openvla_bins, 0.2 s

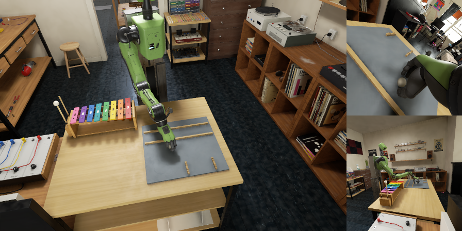R -17 171 1218, 3 74 68, 48 58 -66, 40, tips 15 19 124, 24 74 125, 6 74 125, -10 40 66. Base. Camera 981, -3 -74 -68

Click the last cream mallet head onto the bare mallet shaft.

128 128 128 128 128 128 86 128 130 128 128 126 128 128 126 128 128 128 128 128 128 128
